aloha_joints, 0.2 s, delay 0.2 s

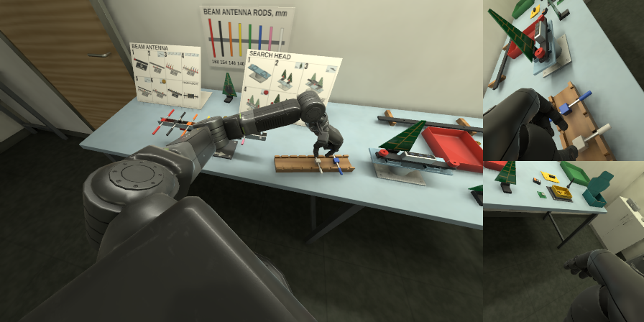R joints 64 124 -51 127 -89 61 -144, 279 -503 254, 1 1 -100, 92 -38 0, 96, tips 15 -12 123, 21 106 124, 4 106 125, -13 107 122, -28 104 102. L joints 59 35 -53 90 64 -68 -3, 550 122 70, 0 0 -100, -70 72 1, 13, tips 15 -27 124, 15 -67 125, 6 -44 74, -10 -40 66, -21 -39 59. Torso joints 297. Base. Head 45 50. Camera 63 52 541, 42 45 -79, 70 -71 -3
[1.035, 0.604, -0.926, 1.574, 1.122, -1.195, -0.048, 0.13, 0.015, -0.027, 0.124, 0.015, -0.067, 0.125, 0.006, -0.044, 0.074, -0.010, -0.040, 0.066, -0.021, -0.039, 0.059, 1.121, 2.172, -0.892, 2.216, -1.553, 1.063, -2.516, 1.00, 0.015, -0.012, 0.123, 0.021, 0.106, 0.124, 0.004, 0.106, 0.125, -0.013, 0.107, 0.122, -0.028, 0.104, 0.102, 0.297, 0.000, 0.000, 0.000, 0.780, 0.880]

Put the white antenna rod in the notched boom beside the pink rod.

[1.027, 0.611, -0.949, 1.569, 1.121, -1.161, -0.050, 0.13, 0.015, -0.028, 0.124, 0.015, -0.066, 0.125, 0.006, -0.043, 0.073, -0.010, -0.040, 0.066, -0.021, -0.039, 0.059, 1.121, 2.172, -0.893, 2.216, -1.553, 1.062, -2.515, 1.00, 0.015, -0.012, 0.123, 0.021, 0.106, 0.124, 0.004, 0.106, 0.125, -0.013, 0.107, 0.122, -0.028, 0.104, 0.102, 0.298, 0.000, 0.000, 0.000, 0.780, 0.880]
